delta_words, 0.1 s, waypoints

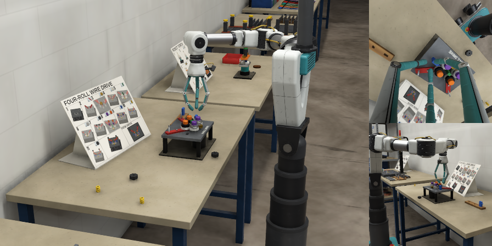R 46 771 2261, -1 100 -5, -11 -5 -99, 23, tips 0 -18 200, 16 9 199, -15 9 200. Base. Camera 927, 0 35 94, 100 1 0

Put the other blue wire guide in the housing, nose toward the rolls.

R left 8 up 2 away 37 ccw 23 open 1t500501500i500500500m500501500 B500500500
